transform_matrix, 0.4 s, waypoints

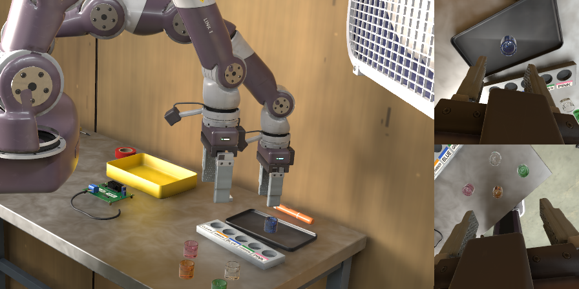R 404 -88 209, 0 0 -100, 0 -100 0, 94. L 588 131 93, 0 0 -100, 0 -100 0, 58. Camera 112 -1255 683, 23 92 -31, 97 -22 7
right matrix: 1.000 0.000 -0.003 0.404 0.000 -1.000 -0.001 -0.088 -0.003 0.001 -1.000 0.209; gripper: 0.094
left matrix: 1.000 0.001 0.004 0.588 0.001 -1.000 0.003 0.131 0.004 -0.003 -1.000 0.093; gripper: 0.058

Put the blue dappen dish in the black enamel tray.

right matrix: 1.000 0.000 -0.001 0.404 0.000 -1.000 0.000 -0.088 -0.001 0.000 -1.000 0.210
left matrix: 1.000 0.001 -0.004 0.560 0.001 -1.000 0.004 0.135 -0.004 -0.004 -1.000 0.140
